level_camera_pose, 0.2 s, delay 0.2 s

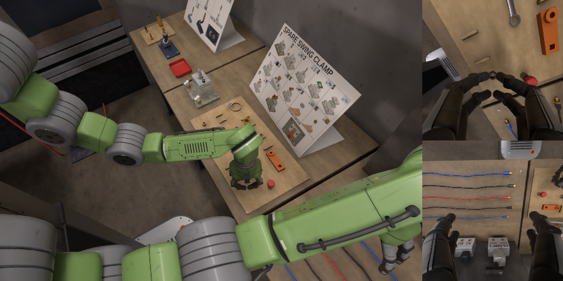R 233 548 117, 0 100 0, -46 0 89, 126, tips 18 -74 147, 18 74 147, -18 74 147, -18 -74 147. L 15 755 319, 1 100 0, 100 -1 3, 10, tips 19 13 146, 18 -13 146, -18 -9 144, -18 9 144. Base. Camera 817, -11 83 54, 99 14 0
R558637279500600500454500589126t500500500i500500500m500500500r500500500 L504689330501600500600499503010t500500500i500500500m500500500r500500500 B500500500

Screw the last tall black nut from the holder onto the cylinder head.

L494683355500600500568500574000t500498499i500504499
